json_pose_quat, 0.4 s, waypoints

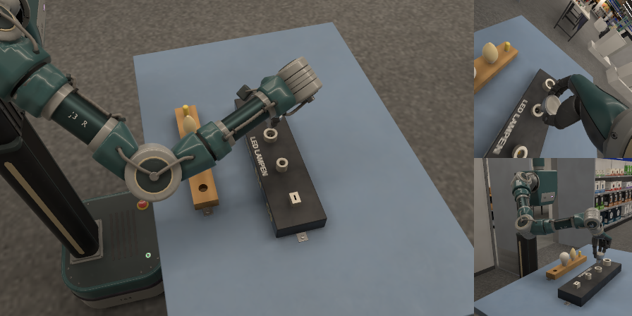R 562 -135 138, -1 -1 -100, 1 100 -1, 42, tips 15 17 125, 24 72 125, 6 75 126, -10 43 56, -22 41 51. Base. Camera 347 -770 874, 12 58 -81, 97 -23 -2
{"arm": {"position": [0.562, -0.135, 0.138], "rotation": [0.003, -0.004, -1.000, 0.003], "gripper": 0.042, "thumb": [0.015, 0.017, 0.125], "index": [0.024, 0.072, 0.125], "middle": [0.006, 0.075, 0.126], "ring": [-0.010, 0.043, 0.056], "little": [-0.022, 0.041, 0.051]}, "base": [0.000, 0.000, 0.000]}

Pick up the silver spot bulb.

{"arm": {"position": [0.566, -0.134, 0.130], "rotation": [0.000, -0.005, -1.000, 0.004], "gripper": 0.027, "thumb": [0.015, 0.027, 0.123], "index": [0.023, 0.069, 0.124], "middle": [0.006, 0.068, 0.124], "little": [-0.021, 0.041, 0.051]}}
